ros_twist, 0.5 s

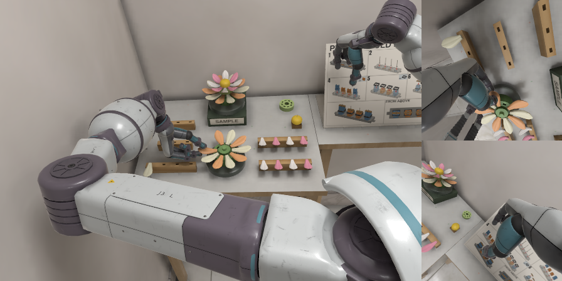R 681 -164 250, 0 0 -100, 100 0 0, 46, tips 22 12 153, 22 103 155, 8 54 93. L 680 344 74, -16 -83 -53, 8 -54 84, 4, tips 22 -40 153, 24 -74 154, 9 -54 81. Base. Camera -100 410 928, 68 -10 -72, -25 -96 -11

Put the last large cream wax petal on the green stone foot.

right_twist: {linear: {x: 0.000, y: 0.000, z: 0.000}, angular: {x: 0.00, y: 0.00, z: 0.00}}
right_gripper: {position: 0.046}
right_thumb: {thumb_x: 0.000, thumb_y: 0.000, thumb_z: 0.000}
right_index: {index_x: 0.000, index_y: 0.000, index_z: 0.000}
right_middle: {middle_x: 0.000, middle_y: 0.000, middle_z: 0.000}
left_twist: {linear: {x: 0.004, y: 0.030, z: 0.016}, angular: {x: 0.00, y: 0.00, z: 0.02}}
left_gripper: {position: 0.005}
left_thumb: {thumb_x: 0.000, thumb_y: -0.001, thumb_z: 0.002}
left_index: {index_x: 0.000, index_y: 0.000, index_z: 0.000}
left_middle: {middle_x: 0.000, middle_y: 0.001, middle_z: 0.016}
cmd_vel: {linear: {x: 0.000, y: 0.000}, angular: {z: 0.000}}
